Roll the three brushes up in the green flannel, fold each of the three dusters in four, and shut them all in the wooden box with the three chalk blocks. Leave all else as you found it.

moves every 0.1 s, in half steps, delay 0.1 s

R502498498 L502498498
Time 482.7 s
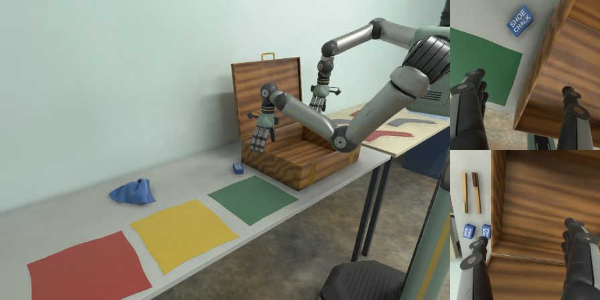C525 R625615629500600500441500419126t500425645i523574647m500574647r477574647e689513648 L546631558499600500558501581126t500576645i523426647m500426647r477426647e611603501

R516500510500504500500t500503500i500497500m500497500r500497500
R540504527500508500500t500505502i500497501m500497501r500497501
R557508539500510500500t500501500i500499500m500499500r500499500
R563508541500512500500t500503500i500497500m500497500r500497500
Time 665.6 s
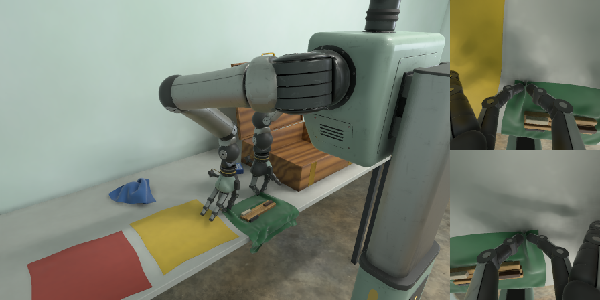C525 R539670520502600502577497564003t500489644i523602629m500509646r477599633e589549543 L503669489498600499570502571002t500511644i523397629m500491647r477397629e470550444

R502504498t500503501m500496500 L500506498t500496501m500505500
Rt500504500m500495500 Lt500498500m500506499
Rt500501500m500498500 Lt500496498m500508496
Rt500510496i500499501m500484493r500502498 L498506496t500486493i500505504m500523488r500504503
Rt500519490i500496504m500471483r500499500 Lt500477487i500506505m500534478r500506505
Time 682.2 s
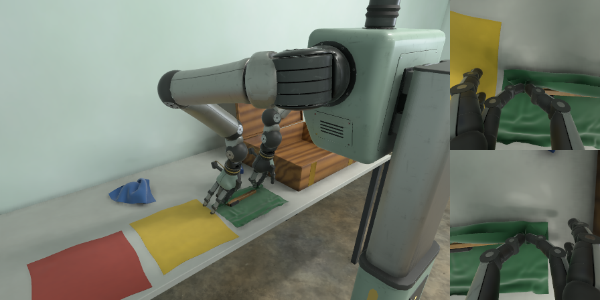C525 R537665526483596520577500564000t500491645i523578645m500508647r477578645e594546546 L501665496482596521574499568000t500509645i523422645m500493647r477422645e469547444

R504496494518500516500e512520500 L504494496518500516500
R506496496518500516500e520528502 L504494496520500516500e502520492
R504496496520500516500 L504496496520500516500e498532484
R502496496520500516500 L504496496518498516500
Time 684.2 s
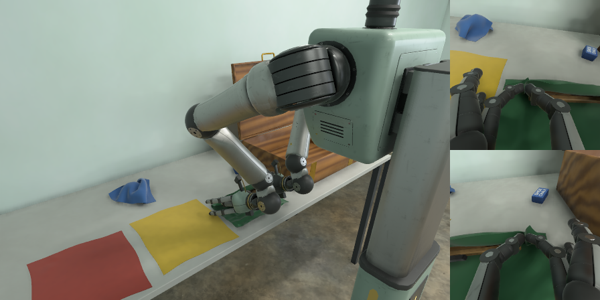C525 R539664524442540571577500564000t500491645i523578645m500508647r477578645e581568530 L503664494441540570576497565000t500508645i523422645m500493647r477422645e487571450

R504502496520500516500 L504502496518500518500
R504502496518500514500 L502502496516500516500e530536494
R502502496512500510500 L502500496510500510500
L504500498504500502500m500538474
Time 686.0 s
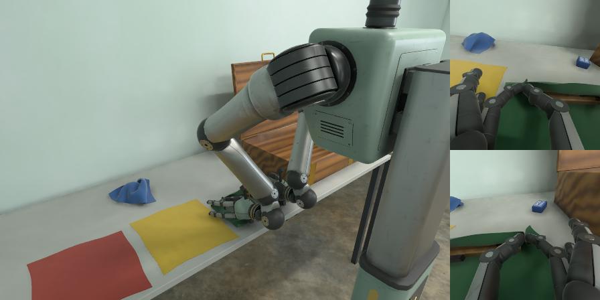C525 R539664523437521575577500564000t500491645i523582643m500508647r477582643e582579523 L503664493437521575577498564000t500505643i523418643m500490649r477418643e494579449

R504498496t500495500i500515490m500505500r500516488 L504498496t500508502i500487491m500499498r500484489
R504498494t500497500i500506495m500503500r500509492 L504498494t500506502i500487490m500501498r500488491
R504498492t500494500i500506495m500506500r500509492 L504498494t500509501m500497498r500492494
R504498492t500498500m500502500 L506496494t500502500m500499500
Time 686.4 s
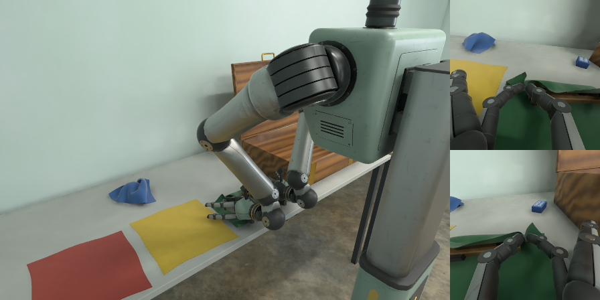C525 R540664523437521575577500564005t500488645i523596635m500510646r477596635e583579523 L504664493437521575577498564002t500511645i523402633m500491647r477401632e494580449

R506496492t500496500m500504500 L506496494t500504500m500496501
R508496492498500498500t500498500i500504497m500502500r500504496 L506496492t500501500m500497501
R512492490492500492500t500495500m500505500 L508492486492500494500t500505500m500494500
R514486486484500486500t500498500i500504496m500502500r500503497 L512488482482502486500t500501500m500499500
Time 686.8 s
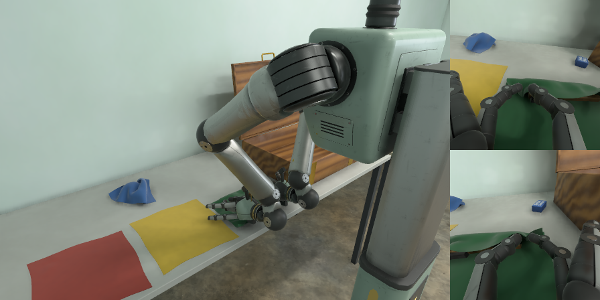C525 R541664521438523575577500564012t500484645i523599633m500514646r477601631e584578525 L505663491437522575576498564010t500515645i523397629m500487647r477397629e492579447

R518484482478500482500t500496500i500503497m500504500 L514484480478502482500t500504500m500496500
R518482480476500480500t500498500m500501500 L514482476476500482500t500501500m500499500
R518480478474500478500t500495500m500505500 L514480476474500480500t500504500m500495500
R518480480476500480500t500492500m500507500 L514480478476502480500t500507500m500493500
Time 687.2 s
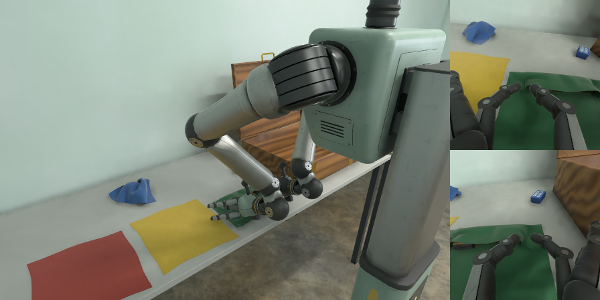C525 R545661517443543570577500564019t500481645i523602629m500517646r477600631e590572534 L508661486442543569576500564016t500518645i523397629m500484647r477397629e482574443

R512486488486500488500t500490500m500510500 L510486488484502488500t500510500m500490500e472496472
R504496494m500507500 Lt500509500m500491500e494518478
Le506524484
Rt500498500 Le508524486
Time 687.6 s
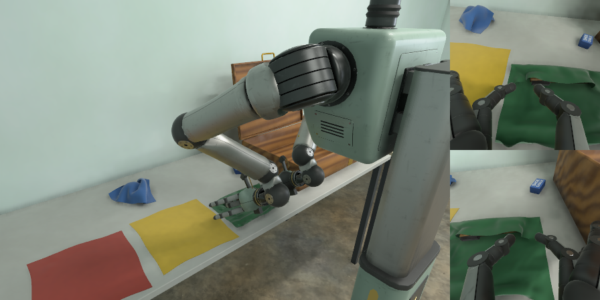C525 R547659515446554565577500564035t500473645i523602629m500526646r477600631e594570537 L510659484446554565577500564032t500526645i523397629m500475647r477397629e478574438

Le510528482
Le510530480
R502498498498500500500m500501500 Le510528478
R506494494490500492500 L506494492492500494500t500501500e500518474
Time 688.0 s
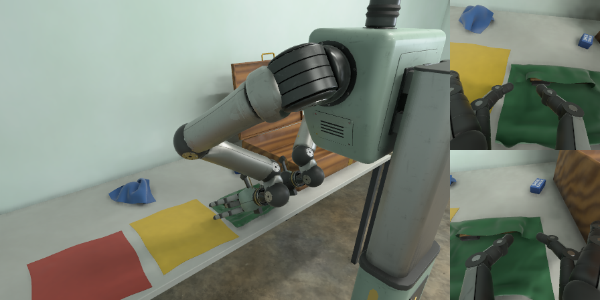C525 R547659515446553565577500564038t500471645i523602629m500527646r477601631e593570536 L510659484446554565577500564038t500529645i523397629m500473647r477397629e480580434

R512488488482500484500 L510490484482500484500e484502472
R514486484476500480500 L510486482476500480500e476488478
R514488484474500480500 L510486484476500480500
R512488486474500480500 L510488484476500478500
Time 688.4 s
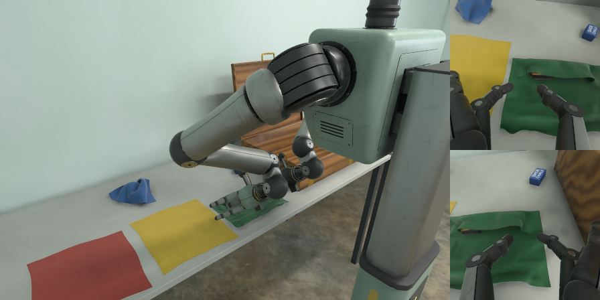C525 R549657512454568557577500563039t500471645i523602629m500528646r477601631e605568542 L511657481453568557577500564039t500529645i523397629m500472647r477397629e476581427

R512488484474498478500 L510488484474500478500e476472496
R512486486474498478500e590566475 L512486486474500478500e478474494
R512486488476500480500e544554471 L512488482474500478500e476456512
R508484488478500482500e476488504 L510488484476500480500e474440524
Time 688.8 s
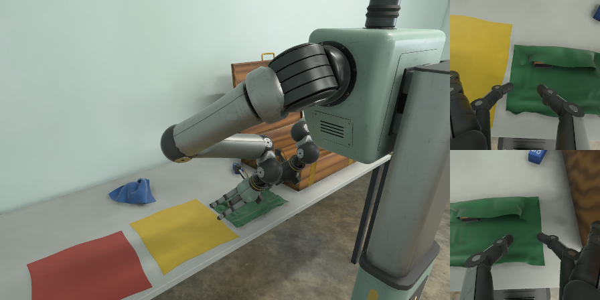C525 R552656510464583543577500564039t500471645i523602629m500528646r477601631e621577540 L513656478464582544577500564039t500529645i523397629m500472647r477397629e472577426

R510490490478500480500e452448527 L508490486476500480500e476446516
R510490492478500478500e462448527 L508490486476500480500e478448510
R512492490476500478500e476456520 L508490486474500480500e480450508
R512490488476500478500e480454520 L510490484474500478500e480448508
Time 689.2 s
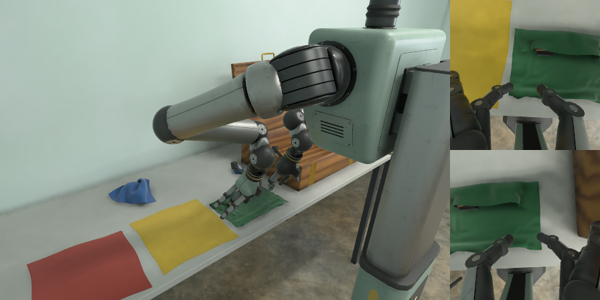C525 R554654507477593527577500564039t500471645i523602629m500528646r477601631e616572543 L515654475477593528577500564039t500529645i523397629m500472647r477397629e467565430

R514490488474500478500e482454520 L510490484474502478500e484450506
R512490486474500478500e484454518 L510490484474502478500e486454508
R512490488474500478500e484458514 L508490484474500478500e490454508
R508492490480500482500e488468508 L506492488480500482500e494466508
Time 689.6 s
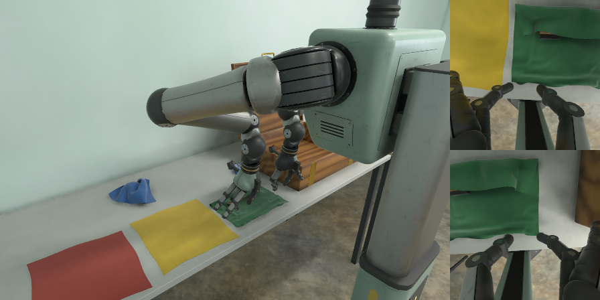C525 R557653504492599509577500563039t500471645i523602629m500528646r477601631e612562547 L517653471492599509577500563039t500529645i523397629m500472647r477397629e464555432

R506494494
hold
L502498498
hold
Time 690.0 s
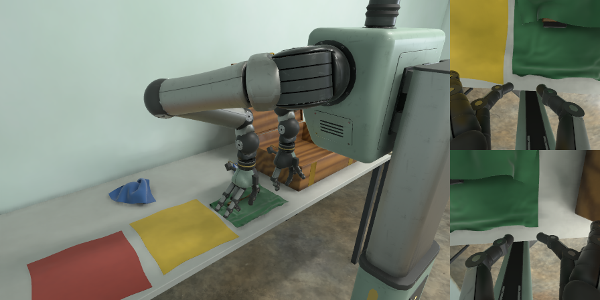C525 R559652503500600500577500563039t500471645i523602629m500528646r477601631e610558548 L518652469500600500577500564039t500529645i523397629m500472647r477397629e463550433

hold
hold
hold
R500500498
R500510498e500510502 L502510498e500512502
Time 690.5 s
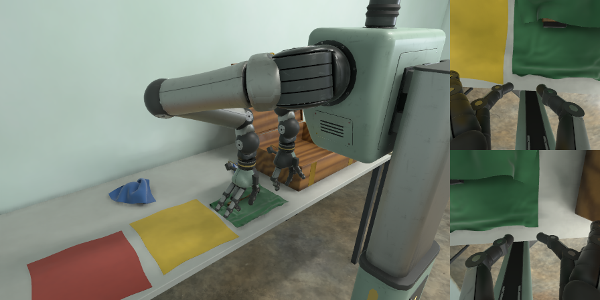C525 R559652503500600500577500563039t500471645i523602629m500528646r477601631e610558548 L518652469500600500577500564039t500529645i523397629m500472647r477397629e463550433

R500526498e500526502 L502526498e500528502
R502538498e502540500 L500538498e500540500
R502540500e502540500 L500540500e500542500
R502534500e502534502 L500534500e500536500
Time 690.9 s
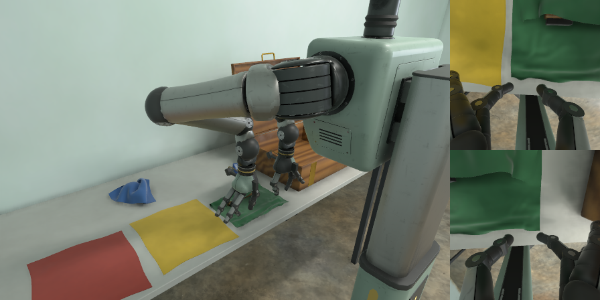C525 R559659503500600500577500563039t500471645i523602629m500528646r477601631e610565548 L518659469500600500577500564039t500529645i523397629m500472647r477397629e463558433

R500516498e500520502 L502518498e500520502
Le500506500
hold
R502500498
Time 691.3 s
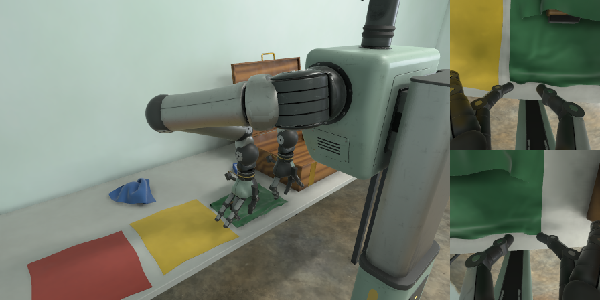C525 R558661503500600500577500563039t500471645i523602629m500528646r477601631e610568548 L518662469500600501577500564039t500529645i523397629m500472647r477397629e463560433

hold
Rt500501500r500502498 Lt500499500m500501500
R504502496508500506500t500503499m500497499e498496502 L500502498506500506500
R508506494518500514500t500501500m500499500e488492500 L502504494516498516500t500498500
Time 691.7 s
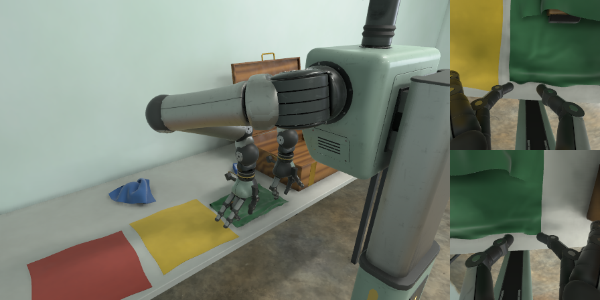C525 R559662503499600502577500563038t500472645i523602629m500528646r477600631e610568548 L518662469498600502577500564038t500529645i523397629m500473647r477397629e463561433

R510508492524500520500e478488498 L504506492522498522500t500497499m500503499
R510510492526500520500t500505499i500498501m500494499r500502498e464490495 L504506492524500524500t500494498i500503503m500508498r500502502
R510510494528500520500t500502500i500501500m500499500r500503497e452494489 L502508492524500524500t500498500i500500499m500502500r500501500e529514536
R510512494528502520500m500498500e440500479 L502510492524498524500t500497500i500501500m500503500e539508555
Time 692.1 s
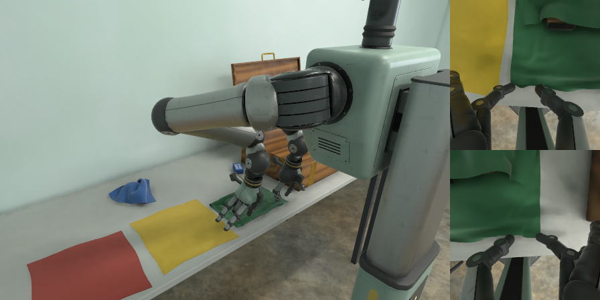C525 R560664502484596521577499563032t500474644i523601630m500524646r477599632e603566547 L518664468482596519577502564030t500525644i523398630m500478646r477398630e467564439

R508512494522502518500t500506499i500499502m500492498r500501499e442506477 L502510494522500520500t500501501i500499499m500498501e545504553
R506514496516500514500t500501501i500500501m500499501r500503497e452510477 L504512496516500514500i500496496r500496496e539504543
R504516496510500508500t500503499i500499501m500496499r500503497e468508482 L502514496508500508500t500500501i500496496m500499500r500496496e526504528
R502518498t500498500i500501499m500503501r500503498e482502490 L500518498t500499500r500496496e514500514
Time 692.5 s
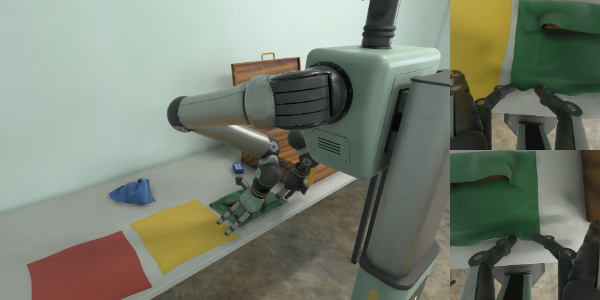C525 R561667502475591533578499563027t500477645i523601630m500521646r477598633e592567542 L518666468472591530576502565032t500526645i523400631m500476646r477401632e475565448

R502512498i500501499 L500514498t500499500i500496496r500496496e506498506
R502504498t500498501r500504496 Li500496496r500496496e502498500
Li500496496r500496496
hold
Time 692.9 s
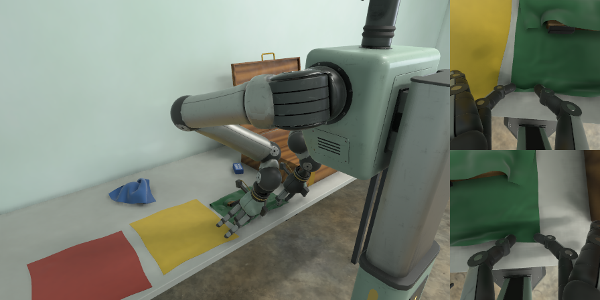C525 R561669502475591534578498563030t500475645i523602629m500523646r477601630e591567542 L518668468471591530576503565031t500525645i523400632m500477646r477402633e476565449

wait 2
Lr500496496
R500498498
R500498496
hold
Lr500494494
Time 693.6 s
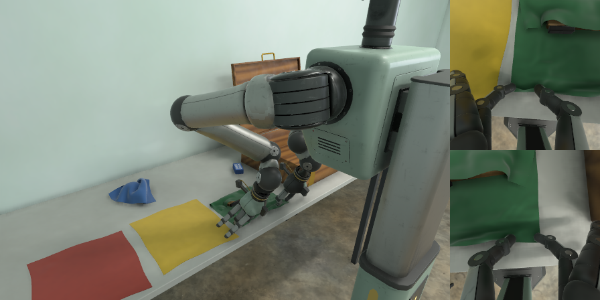C525 R561669502475591534578498563030t500475645i523602629m500523646r477602629e591567541 L518668468471591530576503565031t500525645i523401632m500477646r477402633e476565449

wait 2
Lr500496496
R500500498 L502502498
R500502500 L500504500
R500504500 L500504500
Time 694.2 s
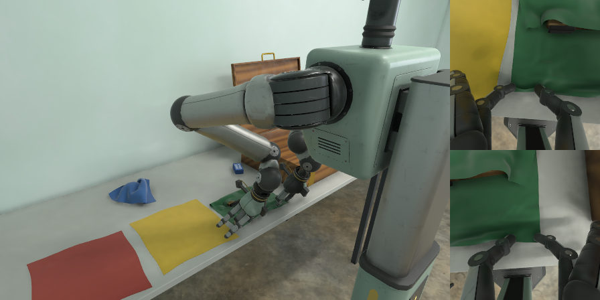C525 R561669502475591534578498563030t500475645i523602629m500523646r477602629e591568541 L518669468471591530576503565031t500525645i523401632m500477646r477401633e476565449

R500504500
Lr500496496
R500504502 L498504500t500501500
hold
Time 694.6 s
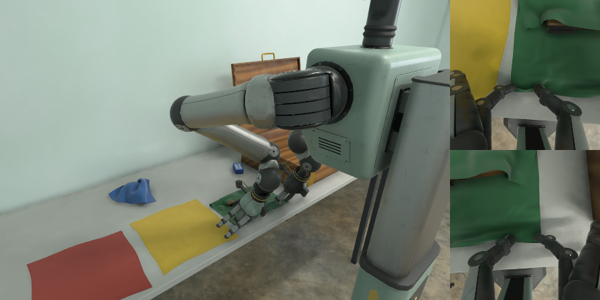C525 R561670502474591533578499563029t500476645i523602629m500523646r477602629e592567542 L518669468472591531576502564030t500524645i523401632m500477646r477402633e476565448

hold
Lr500496496
hold
Lt500502501
R502502502502500498500
Rt500499500 Lr500496496
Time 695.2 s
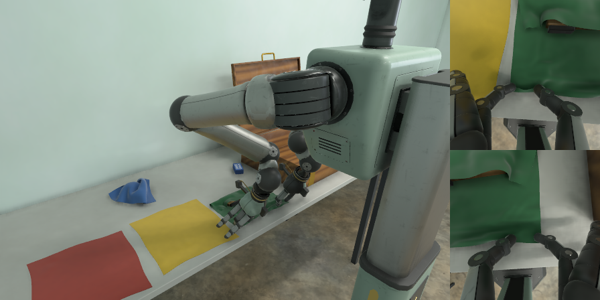C525 R561669502474591533577499563030t500475645i523602629m500523646r477602629e592567542 L518669468472591531577502564030t500524644i523401632m500477646r477402633e475565448

R500504500t500499500 Lr500494494
hold
Lt500502501
Lr500496496
Rt500498501
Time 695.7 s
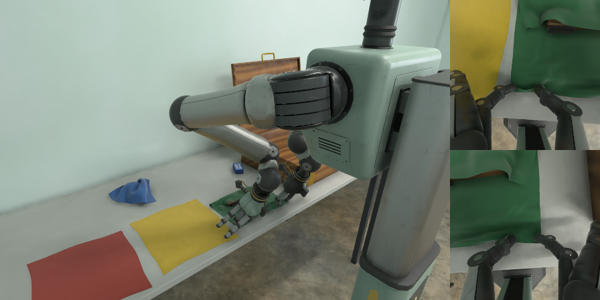C525 R561670502474591533577499563030t500475644i523602629m500523646r477602629e592567542 L518669468472591531577502564030t500524645i523401632m500477646r477402633e475565448

Lt500503501
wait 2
Rt500501501m500499501 L500504500t500499501i500497497m500501501
R498504498t500504501m500496501 L502504502t500496500m500504500r500496496
R496504498 L504504504
R496504496t500504501m500494500 L504504504t500496500m500505500
R496504496t500505500m500494499 L504504504t500496500m500505500
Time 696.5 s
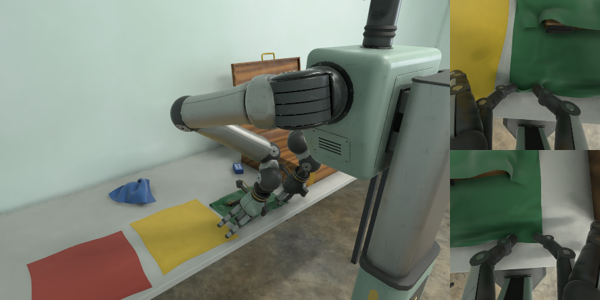C525 R560669501474591533577499563024t500479645i523602629m500520647r477602629e591568541 L519669469472591531576502564024t500521644i523402633m500479646r477402633e476565449

R496504496t500505500m500494499 L504504504t500497501
R496504496t500504500m500494500 L504504504t500497501m500505500
R496504496t500504500m500495500 L504504504t500497501m500505500
R496504496t500504500m500495500 L504504504t500497501m500505500
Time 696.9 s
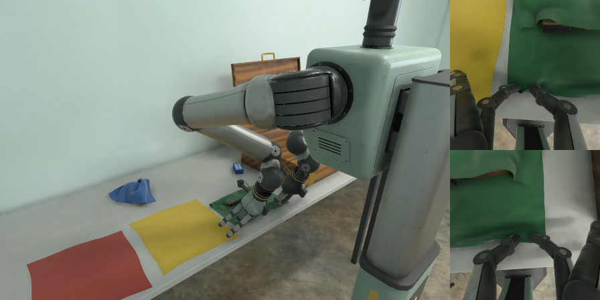C525 R559670500474591533578499563010t500485644i523602629m500513647r477602629e589568540 L520669470472591531577502564012t500515644i523402633m500485647r477402633e477565450

R496504496t500503501m500495500 L504504504t500497501m500505500
R496504496t500503501m500495500 L504504504t500497501m500505500
Rt500503501m500495500 Lt500498501m500505500
Rt500503501m500495500 Lt500497501m500505500
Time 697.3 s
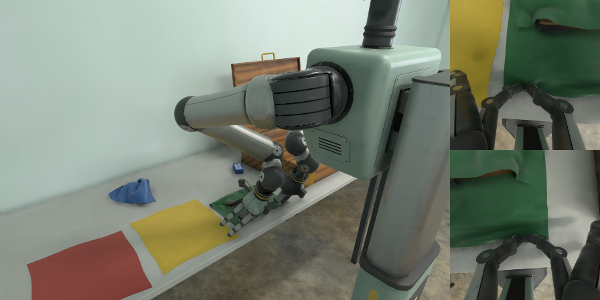C525 R558670499474591534578498563002t500489644i523602629m500508647r477602629e588569539 L521669471472591531576502564003t500511644i523402633m500490647r477402633e478566451

Rt500503501m500495500 Lt500497501m500505500
Rt500504501m500495500 Lt500497501m500505500
Rt500504500m500494499 Lt500496501m500506500
Rt500505500m500495499 Lt500496500m500506499
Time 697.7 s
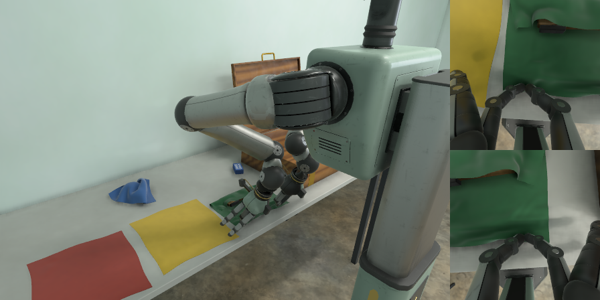C525 R558669499474591533577499563000t500491646i523602629m500505648r477602629e588569539 L521669471472591531576502564000t500509645i523402633m500494648r477402633e478566451

R500504504t500506500 Lt500495500
R500498506500500496500t500507499 L496498500498498500500t500494499
R498492508498500496500m500495498 L494492502496498500500t500494499
R496484506498500496500t500513493i500497502m500479489r500497503 L494486506496500498500t500492496i500497497m500515493r500496497
R498480502498502496500t500520489i500494505m500467480r500495504 L498482504496500498500t500484491i500499499m500527485r500499499
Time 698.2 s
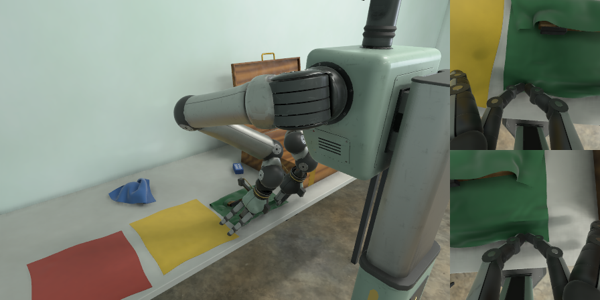C525 R557668501476592532578498563000t500493646i523602629m500506649r477602629e589566541 L520668472472592529576503565000t500507646i523402633m500494649r477402633e477564451

R496480500498502496500t500521488i500494505m500465478r500494505 L498480502496500498500t500476485i500502502m500538474r500503502
R496484500498500496500t500522487i500494505m500463475r500494505 L500482502t500475484i500504503m500540471r500507505
R500490500t500525484i500494505m500460471r500494505 Li500505504r500506505
Rt500500499i500493505m500499498r500493505 Lt500501500i500500499m500501498r500506504
